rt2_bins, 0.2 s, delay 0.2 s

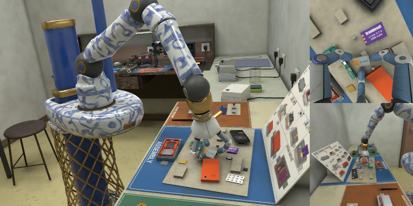R 542 132 16, -6 28 -96, 80 -56 -21, 46, tips 0 -31 133, 27 16 133, -27 15 133. Base. Camera 1035 -498 474, -73 61 -32, 66 74 -10

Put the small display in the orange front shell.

0 128 128 127 128 128 128 172 128 129 128 127 127 128 129 127 128 128 128 128
